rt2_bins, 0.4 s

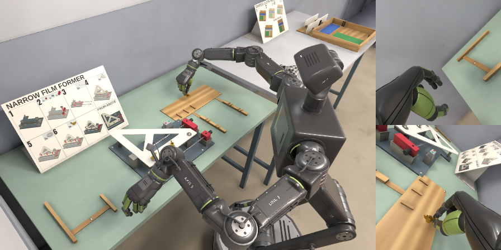R 525 -461 61, 0 0 -100, 61 79 0, 0, tips 14 41 124, 18 54 126, 6 43 65, -10 41 58, -21 41 53. L 585 338 138, 9 16 -98, -71 -68 -18, 43, tips 15 -18 124, 24 -75 126, 6 -76 125, -10 -40 66, -21 -39 59. Base. Camera 389 834 980, 6 -74 -67, -99 -13 5

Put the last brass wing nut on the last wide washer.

0 121 167 171 122 98 113 255 129 128 128 128 128 128 128 129 127 128 129 127 128 129 127 128 128 128 128 128 128 142 128 128 128 128 128 128 128 128 128 128 128 128 128 128 128 128 128 128
